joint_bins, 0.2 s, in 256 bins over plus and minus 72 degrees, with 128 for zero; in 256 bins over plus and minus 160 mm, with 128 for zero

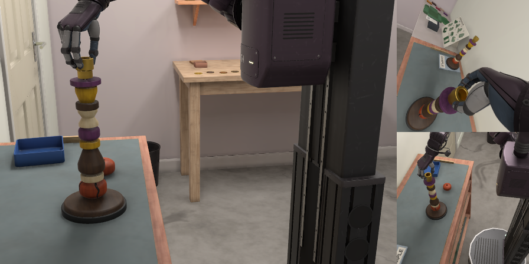R joints 123 28 -113 111 -86 44 -143, 471 29 1195, 0 0 -100, 68 74 -1, 28, tips 13 19 104, 20 60 105, 5 60 105, -8 34 51, -17 33 46. Torso joints 770. Base. Camera 477 1033 1359, -22 -93 -30, -97 23 0

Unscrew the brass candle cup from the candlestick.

126 129 130 127 132 128 117 48 127 112 133 129 137 130 128 137 131 128 128 129 128 128 129 128 128 128 128
